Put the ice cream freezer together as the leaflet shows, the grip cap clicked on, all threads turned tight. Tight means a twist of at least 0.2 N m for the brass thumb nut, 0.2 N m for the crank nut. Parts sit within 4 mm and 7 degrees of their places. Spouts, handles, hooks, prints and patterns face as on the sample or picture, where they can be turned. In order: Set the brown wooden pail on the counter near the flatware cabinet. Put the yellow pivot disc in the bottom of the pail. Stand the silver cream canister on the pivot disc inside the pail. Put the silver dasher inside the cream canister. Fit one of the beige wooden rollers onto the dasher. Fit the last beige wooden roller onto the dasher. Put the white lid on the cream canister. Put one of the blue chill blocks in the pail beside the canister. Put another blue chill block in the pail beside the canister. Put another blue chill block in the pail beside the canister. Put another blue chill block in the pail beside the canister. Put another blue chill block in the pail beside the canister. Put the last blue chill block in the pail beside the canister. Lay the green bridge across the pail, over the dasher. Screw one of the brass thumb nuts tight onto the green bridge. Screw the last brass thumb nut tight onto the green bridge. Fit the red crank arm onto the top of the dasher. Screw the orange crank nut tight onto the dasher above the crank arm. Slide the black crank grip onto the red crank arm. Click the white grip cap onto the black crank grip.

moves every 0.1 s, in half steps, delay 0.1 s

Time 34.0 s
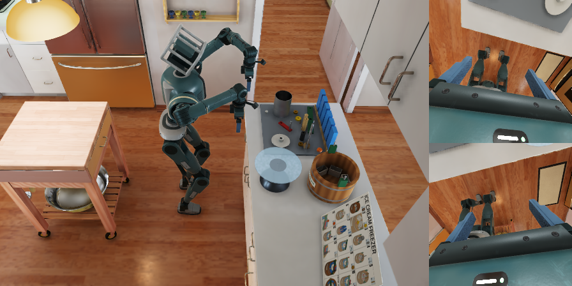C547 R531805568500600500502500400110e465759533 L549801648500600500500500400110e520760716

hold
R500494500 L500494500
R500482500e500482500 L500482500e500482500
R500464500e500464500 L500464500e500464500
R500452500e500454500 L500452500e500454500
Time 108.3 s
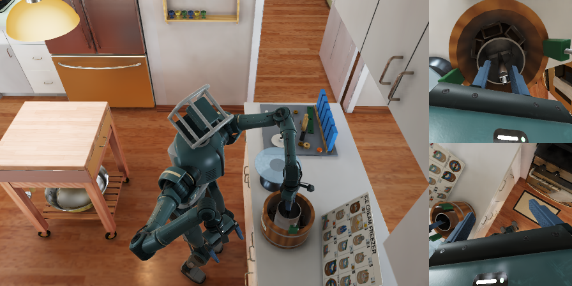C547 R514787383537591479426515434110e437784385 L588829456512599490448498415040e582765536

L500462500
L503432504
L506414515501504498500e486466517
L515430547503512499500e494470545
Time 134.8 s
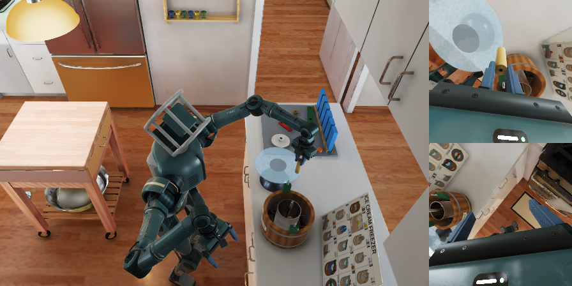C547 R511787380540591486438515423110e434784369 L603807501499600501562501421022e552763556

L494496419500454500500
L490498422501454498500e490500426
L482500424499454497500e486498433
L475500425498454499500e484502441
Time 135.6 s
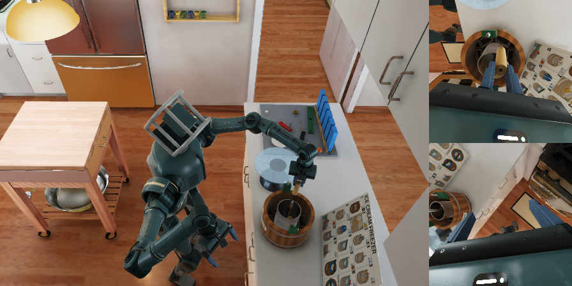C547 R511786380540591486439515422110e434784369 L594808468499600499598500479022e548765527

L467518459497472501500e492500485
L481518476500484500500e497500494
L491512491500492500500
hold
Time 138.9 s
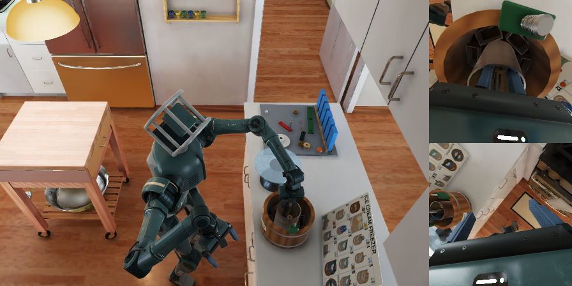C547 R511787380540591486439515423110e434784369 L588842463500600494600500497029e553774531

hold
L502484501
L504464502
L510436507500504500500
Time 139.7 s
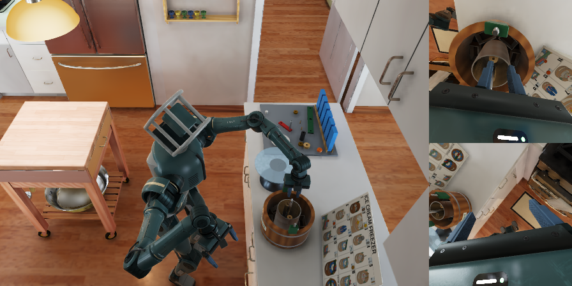C547 R511787380540591486439515423110e434784369 L594823468499600494599500489029e552769533

L556474585501532498500e509498546
L546496596501536498500e512502561
L537508604501538498500
L526514607502538496500
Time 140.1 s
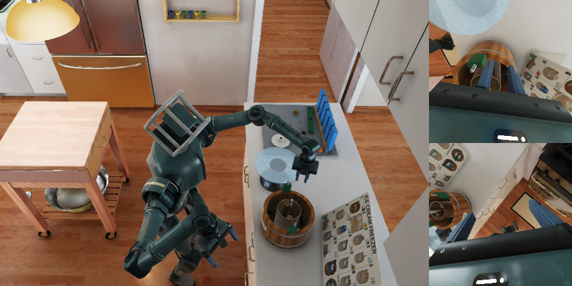C547 R511787380540591486439515423110e434784369 L605819487499600495594499466029e553767542

L515514606502538496519
L503516607503538499500e494502590
L498518608503540499500e487502591
L494518608503540499500e483506591
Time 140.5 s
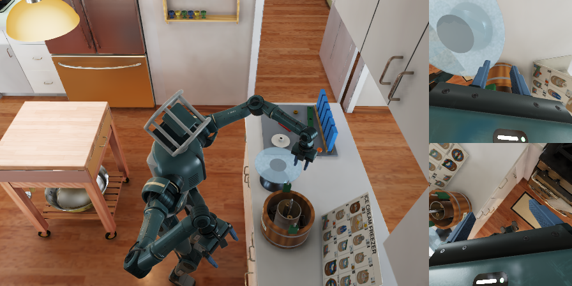C547 R511786380540591486439515422110e434784369 L607822510500600496580498441046e553768562

L491516609501538498500e478512591
L489516608501538498500e473516588
L486516609503538499500e470518584
L486518606503538499500e467520578
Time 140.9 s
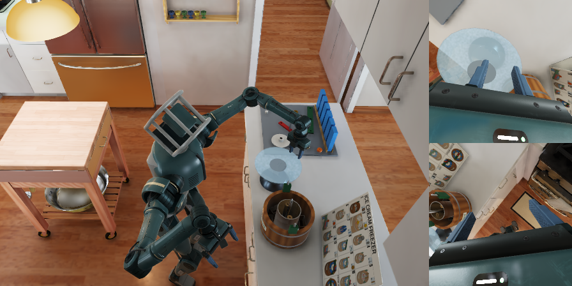C547 R511787380540591486439515422110e434784369 L605826534501600496560497420048e549771582

L487520604502536501500
L487524607502536501500
L490524606503538499500
L493528605503538499500
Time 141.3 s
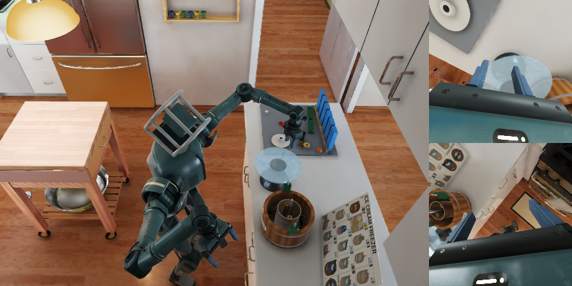C547 R511787380540591486439515422110e434784369 L603831557500600497536497407048e541776598

L494532604503538499500
L497540601503536499500
L501544598502534501500
L503552595502534501500
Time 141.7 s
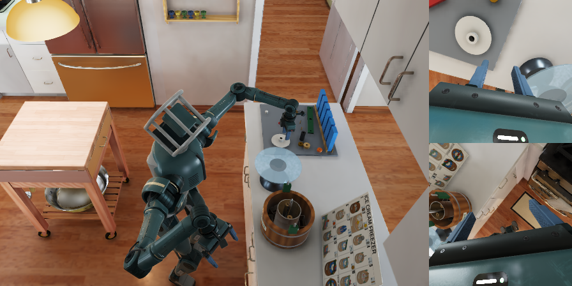C547 R511786380540591486439515422110e434784369 L602838579501600498509498400048e534784609

L502562588503532499500
L504574573503526499500
L505578553502520501500
L503564531500512500500
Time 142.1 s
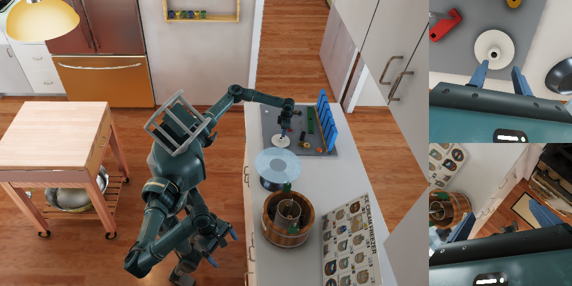C547 R511786380540591486439515422110e434784369 L603853596500600499487499401048e530791614

L501544514
L500520504
L500506500
hold
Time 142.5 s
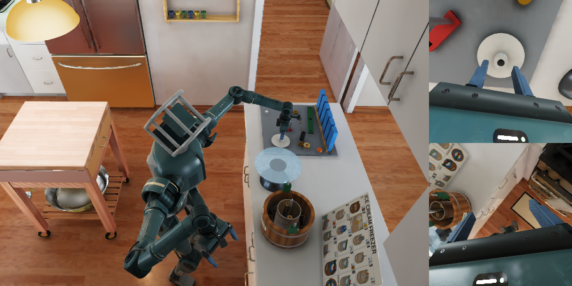C547 R511787380540591486439515423110e434784369 L603861599500600499484499401048e530793614

hold
L501510498
L501522498
L500534500
L500540500500502500500
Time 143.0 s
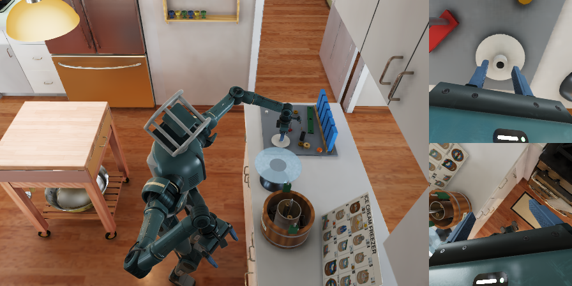C547 R511787380540591486439515423110e434784369 L604864599500600499484499401048e531794613

L500534500
L500524500
hold
hold
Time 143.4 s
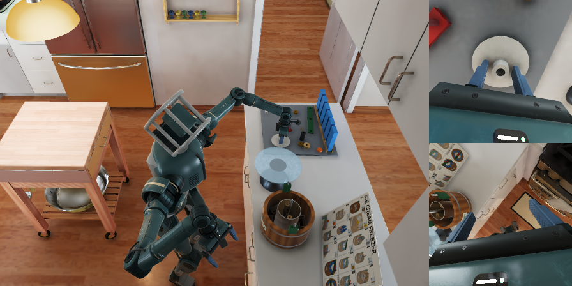C547 R511787380540591486439515422110e434784369 L604870599500600499483499401048e532795612

hold
L500500500500500500479
hold
hold
hold
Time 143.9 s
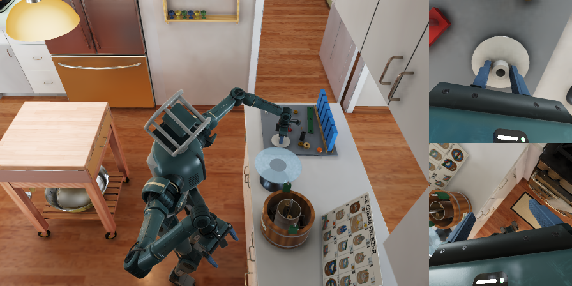C547 R511787380540591486439515422110e434784369 L604870599500600499483499401035e532795612

hold
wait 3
L499486497
L500466496
L500436487500502500500
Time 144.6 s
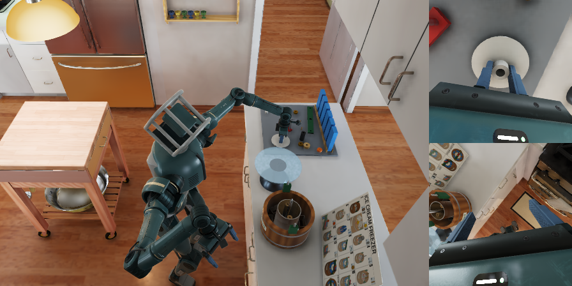C547 R511787380540591486439515422110e434784369 L603869599500600499483499401031e532795613

L499414477
L498404462500506500500
L497406451500508500500
L496412436500510500500
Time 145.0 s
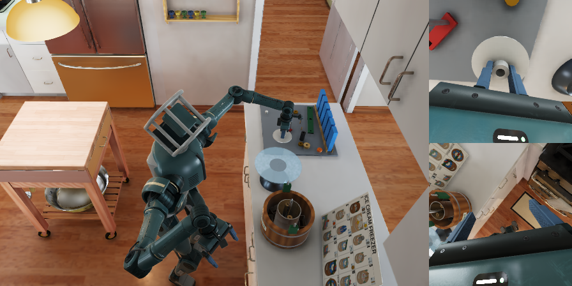C547 R511787380540591486438515423110e434784369 L603853594501600499481499402031e530792613

L496422427502512501500
L494432419500514500500e521466477
L493438412500516500500
L493444408500516500500
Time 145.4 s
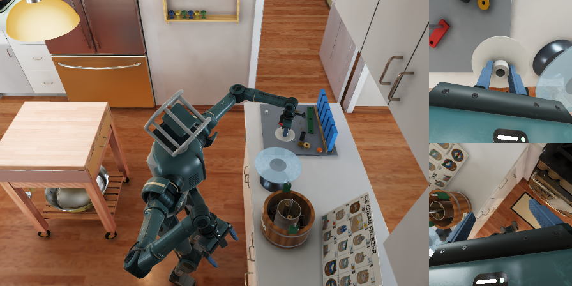C547 R511786380540591486439515422110e434784369 L602836579501600500472500404031e533787610

L493450405499516502500
L494454403499516502500
L493458400500516500500e529466452
L493464400500516500500e528466449
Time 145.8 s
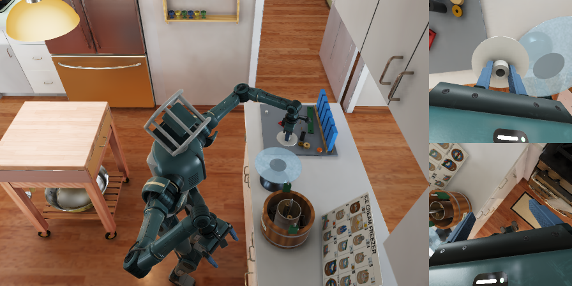C547 R511787380540591486438515423110e434784369 L600825559500600500460500408031e540780602

L494464399498518499500e529468443
L492466398498518499500
L492468398500516500500
L492470398500516500500
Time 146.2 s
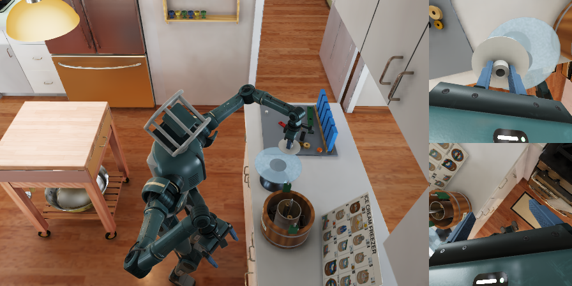C547 R511787380540591486438515423110e434784369 L598817537500600500449500414031e546774590

L492472398500518500500e523474424
L492472398500518500500e518474421
L493472396500518500500e516480416
L493474396500518500500e514486412
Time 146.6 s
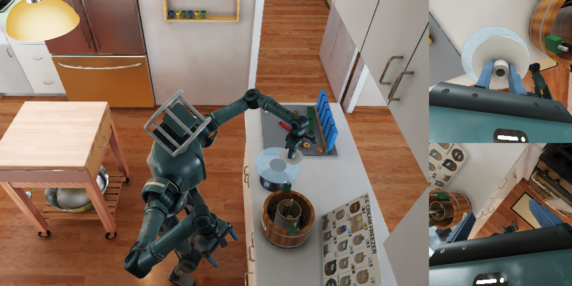C547 R511786380540591486439515422110e434784369 L596811515500600500438500421031e551768573

L492476398498518499500e509488409
L493480400498516499500e502492408
L493484405500516500500e498496408
L495494429500512500500e499500431
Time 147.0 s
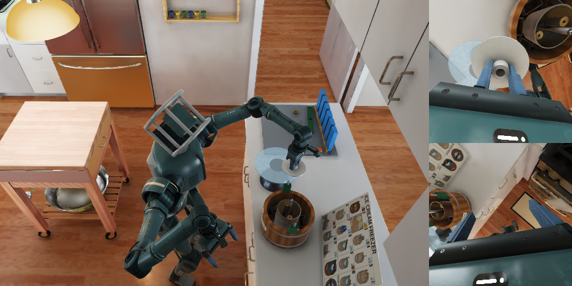C547 R511787380540591486438515423110e434784369 L595806492500600500429500430031e553766553

L497504455500508500500e498504458
L499506481
hold
hold
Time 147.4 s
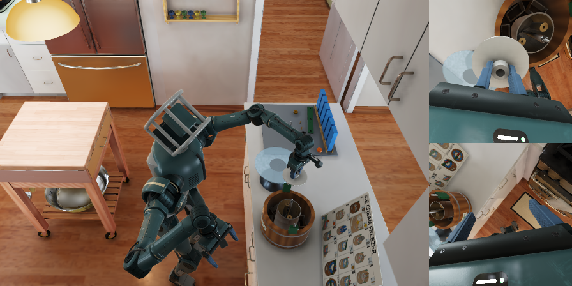C547 R511787380540591486438515423110e434784369 L594806482500600500424500435031e553766542

hold
hold
hold
L499498502
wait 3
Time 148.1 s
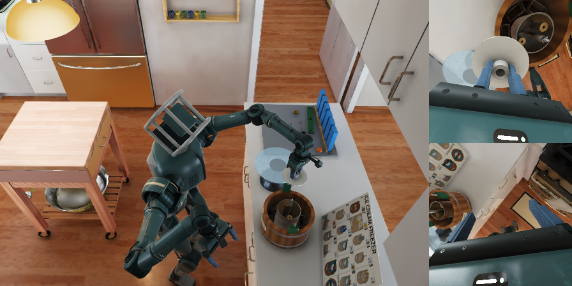C547 R511787380540591486439515422110e434784369 L594806482500600500424500435031e553766543

B500502498
B500505492
B499511484
B499516476
B498521468
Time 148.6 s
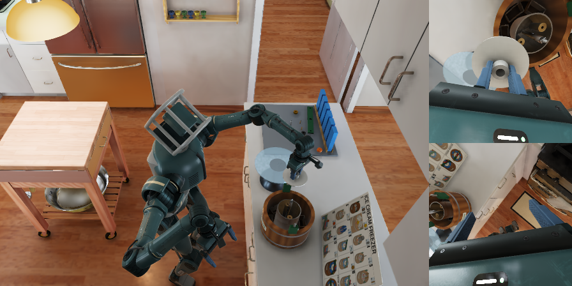C547 R509787380539591485437515424110e432784372 L594806480500600500423500436031e554766542

B498526460
B498530454
B499533450
B499535447
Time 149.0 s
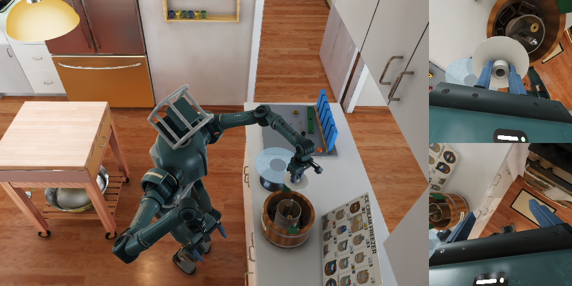C547 R498787385537591480428515432110e420784385 L593806475500600500416500446031e561766541

B498536445
B498537444
B498536445
B499535447
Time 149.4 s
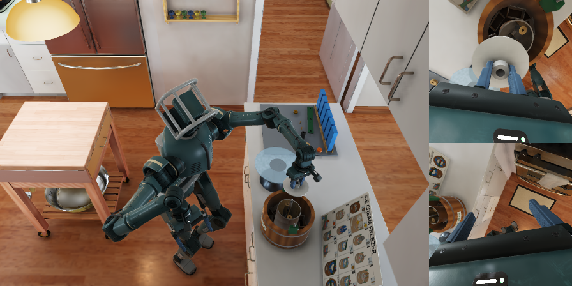C547 R483787394534591475418515444110e406784406 L592806467500600500408500460031e571766537

B499532450
B499529456
B498525462
B498521468
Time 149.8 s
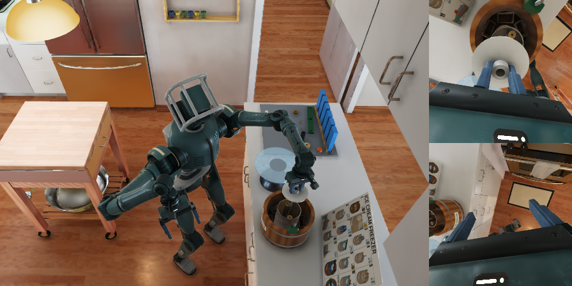C547 R471786404529591470411515457110e397784427 L590806459500600500403500474031e579766532

B499515476
B500510484
B500505493
hold
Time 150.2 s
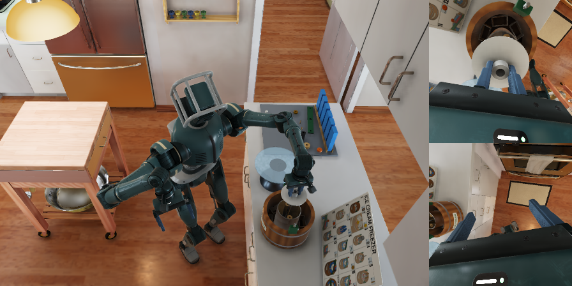C547 R466786409527591468408515464110e394784439 L588806456500600500402500482031e583766529

hold
hold
hold
hold
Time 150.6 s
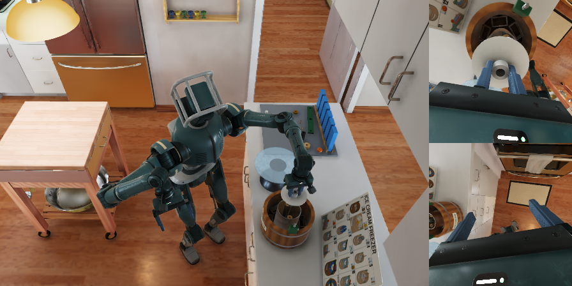C547 R465787409527591468408515464110e394784439 L588806456500600500402500482031e584766529

hold
L498500499
L496510498498500499500
L496520500
L497514501499500502500
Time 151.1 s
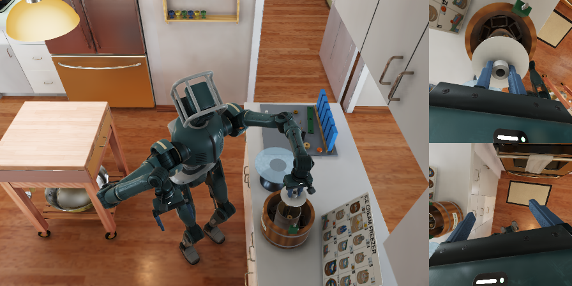C547 R465787409527591468408515464110e394784439 L588807455500600500402500482031e584766529

L500504500
hold
L500500500
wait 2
L500500500
hold
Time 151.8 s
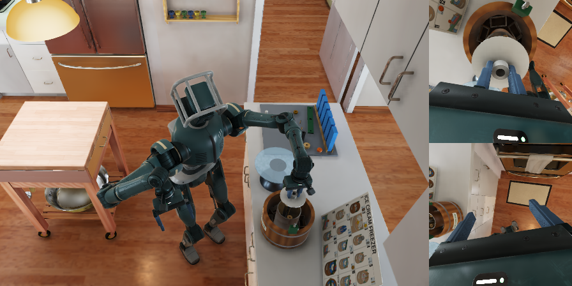C547 R465787409527591468408515464110e394784439 L588809455499600499402499482031e585767530

hold
L500508500
L498518499498502499500
L500522500
L500522500
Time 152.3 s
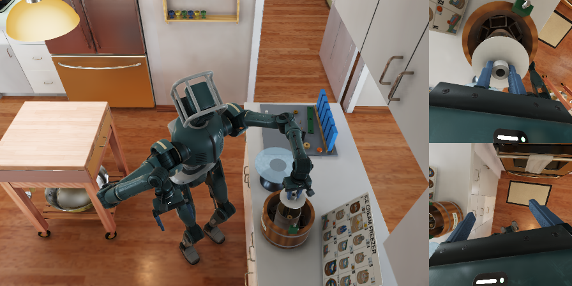C547 R465787409527591468408515464110e394784439 L587811455500600499402500483031e585768530

L500522500
L500520500
L500518500
L500520500
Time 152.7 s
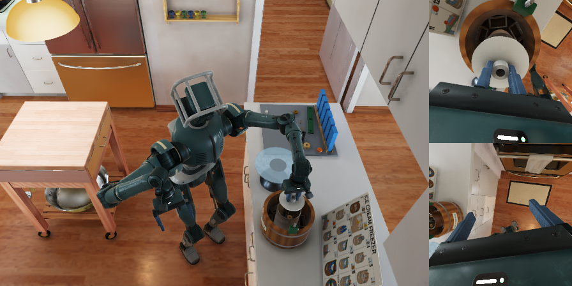C547 R465787409527591468408515464110e394784439 L588816455500600499402500483031e587770531

L500530500
L501540498e504512500
L501550498e505516498
L498552499e508520498
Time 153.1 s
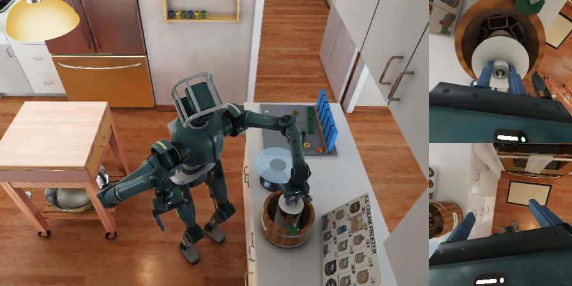C547 R465787409527591468408515464110e394784439 L588823455500600499402500483031e588773531

L500544500e507518499
L502530501e505512498
L500522500
L500518500
